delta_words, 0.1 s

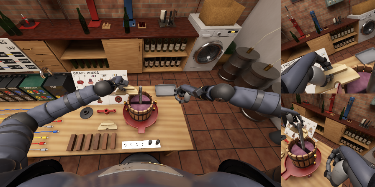R 198 508 314, -38 92 -10, -26 0 97, 0, tips 17 39 106, 20 51 108, 6 44 68, -10 41 61, -21 40 55. L -102 540 424, 32 94 16, 9 14 -99, 11, tips 15 -33 124, 24 -59 126, 6 -60 125, -10 -43 56, -22 -42 51. Base. Head 0 55. Camera 831, 0 82 57, 100 0 0

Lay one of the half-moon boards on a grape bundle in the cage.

R right 0 open 1t501501499i500498499m500500500r500500500l500500500 L right 52 down 1 away 3 tipaway 0 close 11t503479492i498511496m500509496r500500500l500500500 B500500500
